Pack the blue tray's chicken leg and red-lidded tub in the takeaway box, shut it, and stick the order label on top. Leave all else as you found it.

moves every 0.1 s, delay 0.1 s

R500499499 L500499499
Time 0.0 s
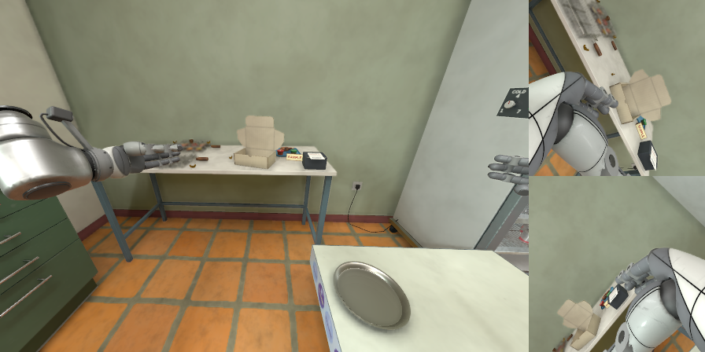C524 R605531316423503564564498577104t509490633i525612635m507613635r489613631e635613238 L439532365586498550547467418104t509510633i525388635m506387635r489387631e348527258 E506524

R500498499 L500498499
R500495499e500496500 L500495499e500497501
R499491499e499492500 L499491499e500492501
R499487499e499488500 L499487499e500488501
R500484499e499485500 L499484499e500485501
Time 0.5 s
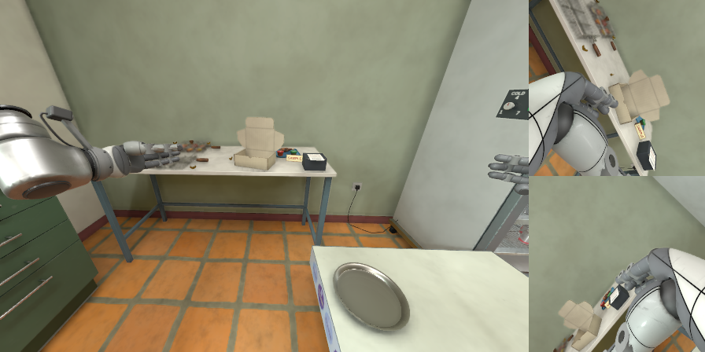C524 R605531316423503564564498577104t509490633i525612635m507613635r489613631e635613238 L439532365586498550547467418104t509510633i525388635m506387635r489387631e348528258 E506524

R500480499e500481501 L500480499e500482502
R500476498e501477501 L500476499e500480502
R500473498e502474502 L500473499e500479502
R500473499e502474502 L499473499e500479501
R499477499e501478501 L500477499e500480501
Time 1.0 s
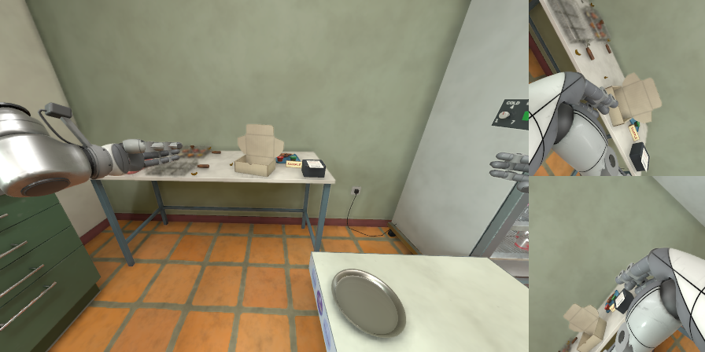C524 R605530316423503564564499577104t509490633i525612635m507613635r489613631e636613239 L439530365586498550547467418104t509510633i525388635m506387635r489387631e348528258 E506524

R499479499e500480500 L500479499e500480501
R500479499e500480500 L500479498e500480501
R500478499e500479500 L500479498e500481501
R500479499e500480500 L500479499e500481502
R499479499e499480501 L499479499e500481502
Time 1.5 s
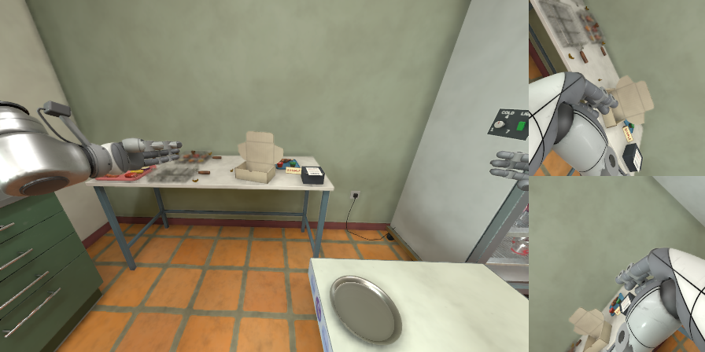C524 R605529316423503564564498577104t509490633i525612635m507613635r489613631e636612239 L439530365586498550547467418104t509510633i525388635m506387635r489387631e348528258 E506524

R499479499e499481501 L499479499e500481501
R500480498e499481500 L499480499e500481502
R500480498e499481499 L500480499e500481502
R500479499e500480500 L500479498e500480502
R500478499e500479501 L500479499e500480502
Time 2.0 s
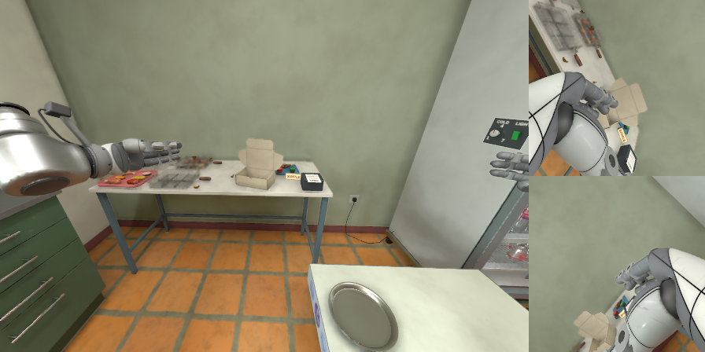C524 R605530316423503564564498577104t509490633i525612635m507613635r489613631e636613238 L439530365586498550547467418104t509510633i525388635m506387635r489387631e348528258 E506524

R500478499e500479501 L500478499e500480502
R499477499e500478501 L499477499e500480502
R499479499e500480500 L499478499e500480501
R500479498e500480500 L500479498e500480502
R500480498e499481500 L500480498e500481502
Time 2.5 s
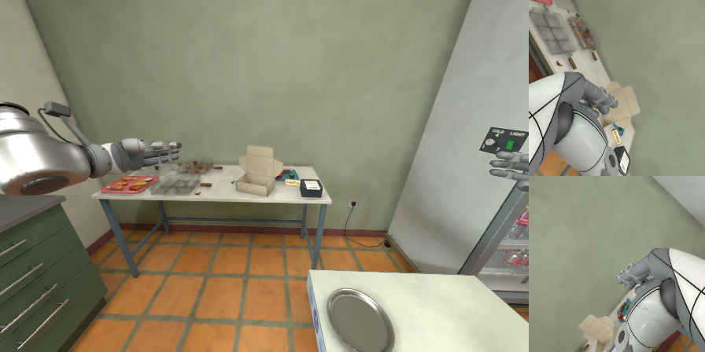C524 R605530316423503564564499577104t509490633i525612635m507613635r489613631e636612238 L439530365586498550547467418104t509510633i525388635m506387635r489387631e348528258 E506524

R500479499e500480501 L500479499e500481502
R499479499e500480501 L499479499e500481502
R499479499e500480501 L499479499e500481502
R500480499e499481500 L499480499e500481502
R500478499e500479500 L500478499e500481502
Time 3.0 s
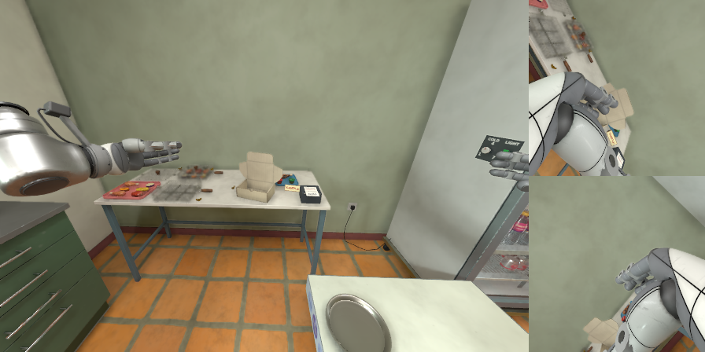C524 R605530316423503564564498577104t509490633i525612635m507613635r489613631e636612238 L439530365586498550547467418104t509510633i525388635m506387635r489387631e348528257 E506524

R500478498e500480500 L500479498e500480502
R500478498e500480501 L500479498e500480502
R500479499e499480501 L500479499e500480502
R499481499e498481500 L499480499e500480502
R499483499e497484499 L499483499e500480501
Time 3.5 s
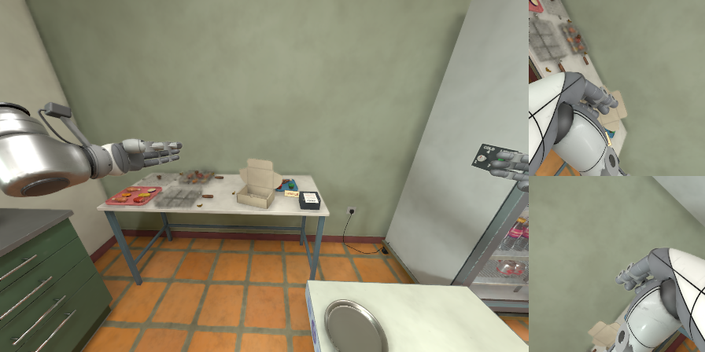C524 R605530316423503564564498577104t509490633i525612635m507613635r489613631e636613239 L439530365586498550547467418104t509510633i525388635m506387635r489387631e348528258 E506524

R500486498e497487499 L500487498e500484502
R500491499e498492500 L500490498e500490502
R500495499
L500497499
hold
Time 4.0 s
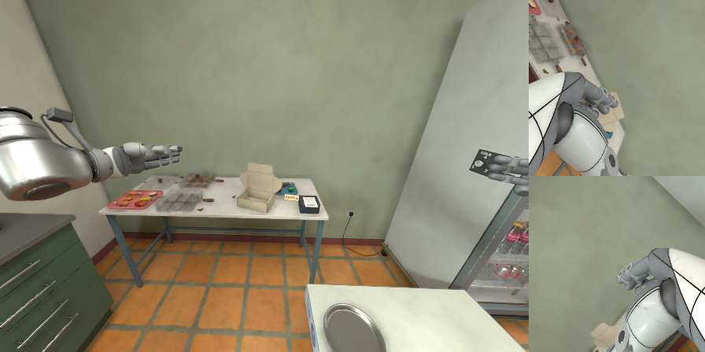C524 R605532316423503564564498577104t509490633i525612635m507613635r489613631e635613238 L439532365586498550547467418104t509510633i525388635m506387635r489387631e348527258 E506524

hold
hold
B503502502
B511506505
B521513510
B531519516
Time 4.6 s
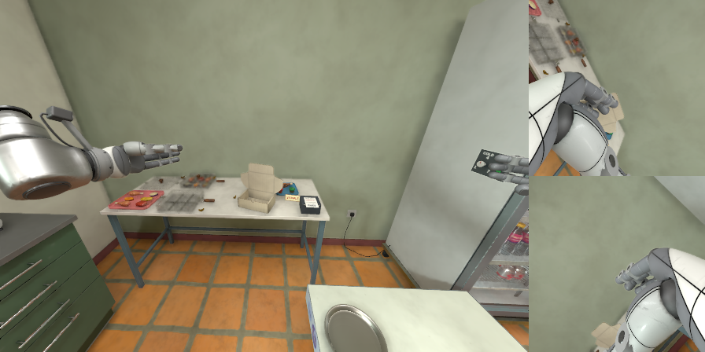C524 R605531317423503564564498577104t509490633i525612635m507613635r489613631e634613240 L439531365586498550547467418104t509510633i525388635m506387635r489387631e348527259 E506524

B540524521
B547529524
B551532526
B553533528
B554534528
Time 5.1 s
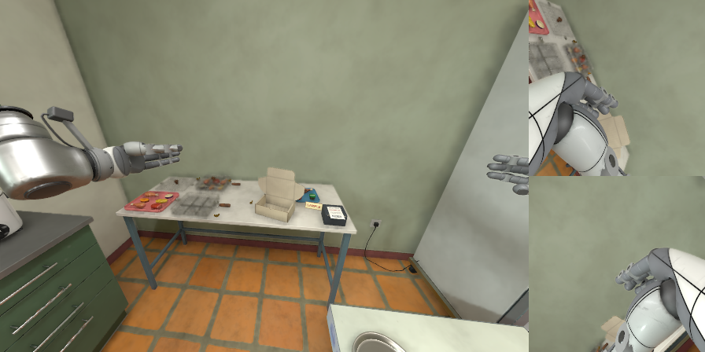C524 R605532317423503564564499577104t509490633i525612635m507613635r489613631e635613238 L439532365586498550547467418104t509510633i525388635m506387635r489387631e348527258 E506524

B553533527
B549530525
B543527523
B535522519
B526516514
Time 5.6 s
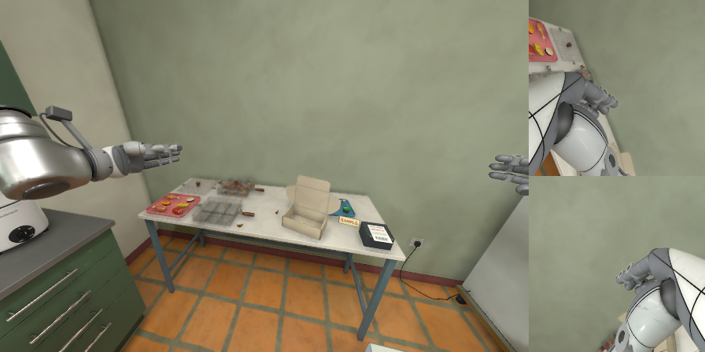C524 R605531316423503564564499577104t509490633i525612635m507613635r489613631e635613237 L439532364586498550547467418104t509510633i525388635m506387635r489387631e349526256 E506524

B516510508
B507504503
B506499503
B512496505
B521495509
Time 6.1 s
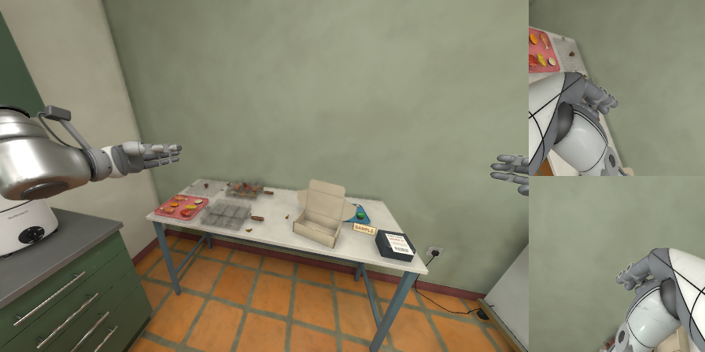C524 R605531316423503564564498577104t509490633i525612635m507613635r489613631e636613238 L439531364587498550547467418104t509510633i525388635m506387635r489387631e349526257 E506524

B529494513
R499501505 B537492516
B543491518
B549490521
B553489523
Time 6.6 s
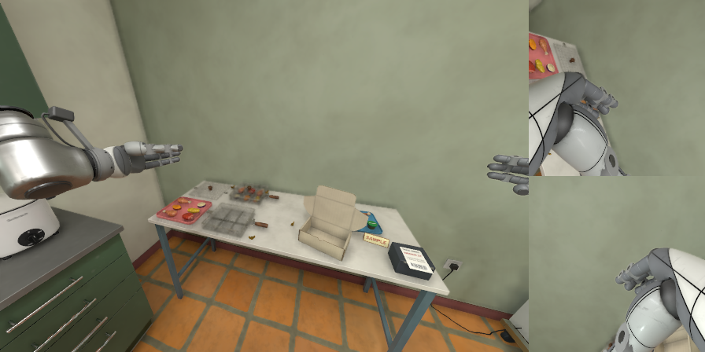C524 R605531317423503564564499577104t509490633i525612635m507613635r489613631e635613238 L439532365586498550547467418104t509510633i525388635m506387635r489387631e348527258 E506524

B557488525
B559488526
B560487526
B559487526
B558488525
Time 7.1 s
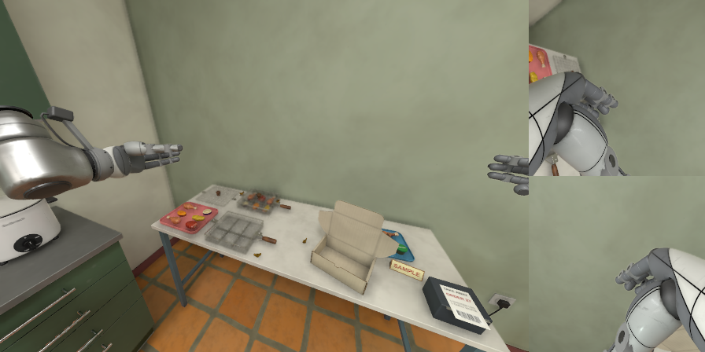C524 R605531317423503564564499577104t509490633i525612635m507613635r489613631e635613238 L439532365586498550547467418104t509510633i525388635m506387635r489387631e348527258 E506524

B556489524
B552489523
B546490521
B540491518
B533493514
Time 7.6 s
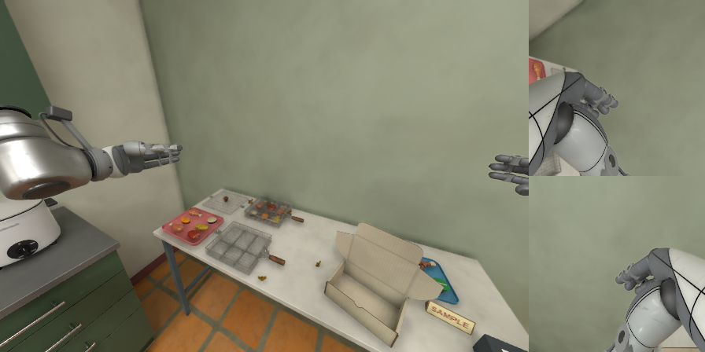C524 R605531316423503564564499577104t509490633i525612635m507613635r489613631e635613237 L439532364586498550547467418104t509510633i525388635m506387635r489387631e348527256 E506524

B527494511
B518496508
B509498504
hold
hold
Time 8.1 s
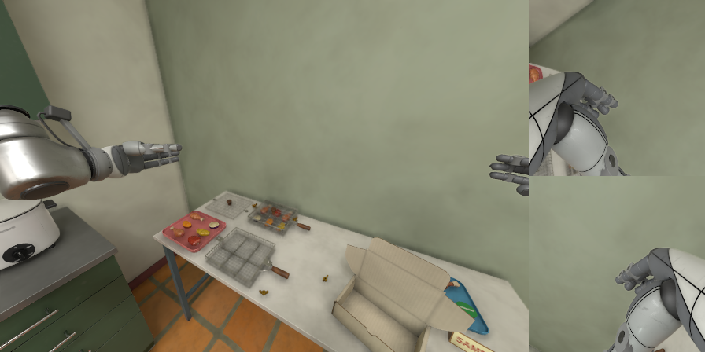C524 R605532316423503564564499577104t509490633i525612635m507613635r489613631e635613237 L439532364586498550547467418104t509510633i525388635m506387635r489387631e348526256 E506524

hold
hold
hold
hold
hold
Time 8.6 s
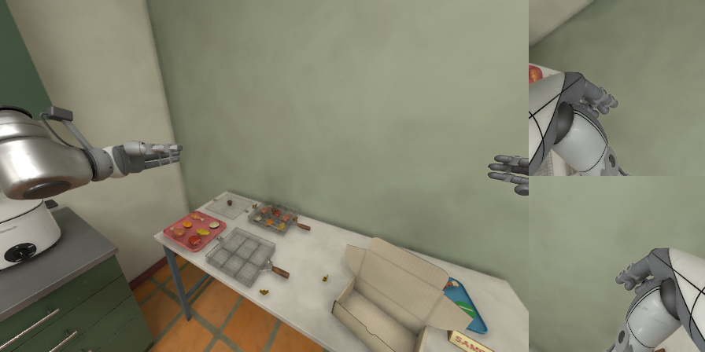C524 R605531316423503564564499577104t509490633i525612635m507613635r489613631e635613238 L439532365586498550547467418104t509510633i525388635m506387635r489387631e348527258 E506524

hold
hold
hold
E492504
E469515
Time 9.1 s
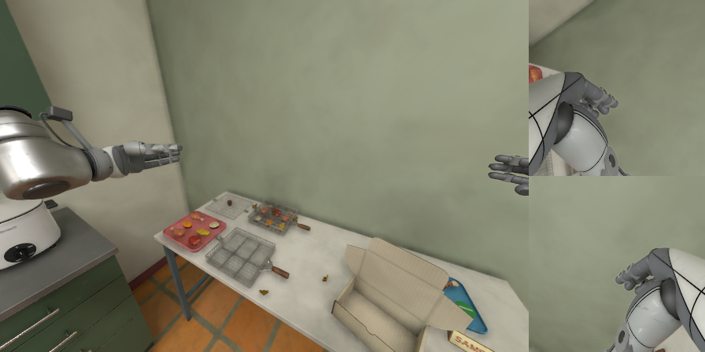C524 R605531316423503564564498577104t509490633i525612635m507613635r489613631e635613238 L439532365586498550547467418104t509510633i525388635m506387635r489387631e348527258 E506524

E435532
E403548
E381558
E376561
E389554
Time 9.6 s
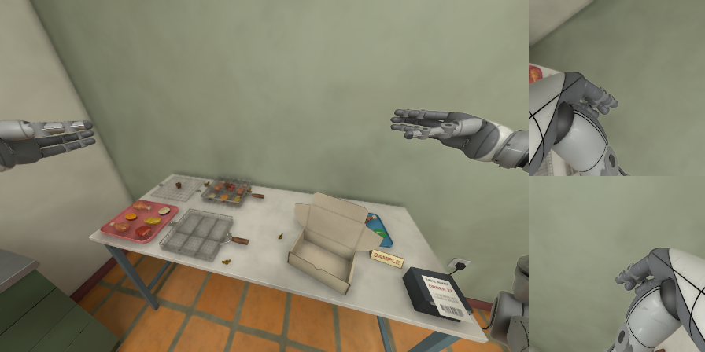C534 R567527350406503534534498594104t509490633i525612635m507613635r489613631e622609287 L395527338564498577572467439104t509510633i525388635m506387635r489387631e347523206 E486534

E417541
hold
hold
hold
hold
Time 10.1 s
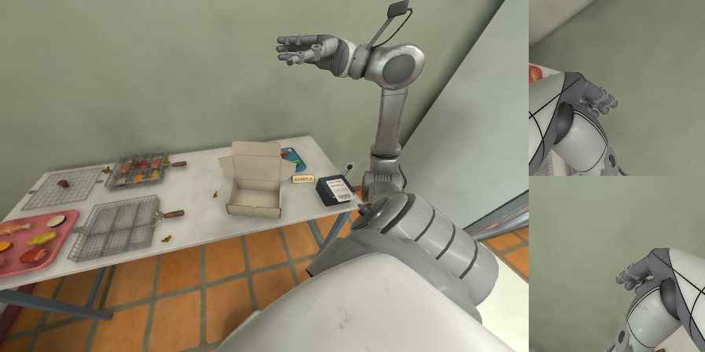C546 R511523371400503492492498600104t509490633i525612635m507613635r489613631e587604336 L358523289527498596591467474104t509510633i525388635m506387635r489387631e368518149 E461546

hold
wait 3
Li498500500m499513500r500505501
Li495500500m498542489r499529498
Li493500500m499560463r499563474
Li494500500m501549448r501562447
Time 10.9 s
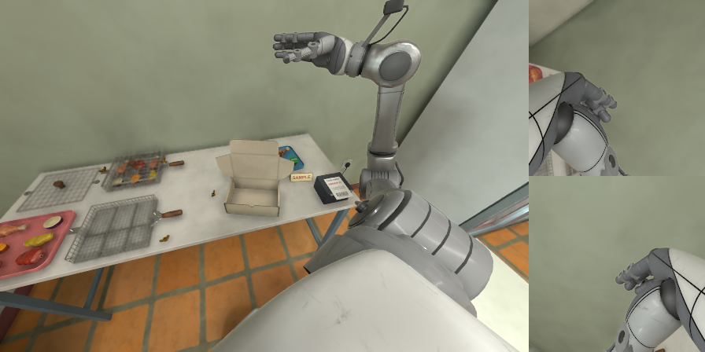C546 R510523371400503491491498600104t509490633i525612635m507613635r489613631e586604336 L358523288526498597591467475092t509510633i522388635m505416631r487405632e369518148 E461546

Li496500500m502524458r505536447
Lm501506479r503509468
Lr499501488
Lm500500498r500500494
hold
